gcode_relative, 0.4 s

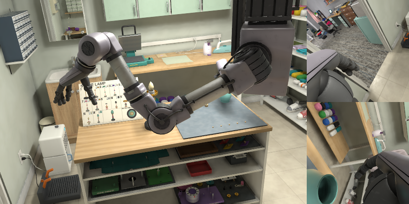R 212 -836 174, -46 -33 -82, 49 -87 8, 47, tips 15 4 123, 24 88 125, 5 44 74, -11 40 66, -27 38 59. L 593 425 535, 0 0 -100, -100 0 0, 96, tips 15 12 123, 26 -105 124, 5 -106 125, -16 -106 122, -40 -102 103. Base. Camera 27 1156 901, 34 -85 -41, -94 -34 -8

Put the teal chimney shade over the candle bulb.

T1 G91 G1 X7.2 Y4.4 Z-14.0 A-0.5 B0.5 C0.0 S46.7
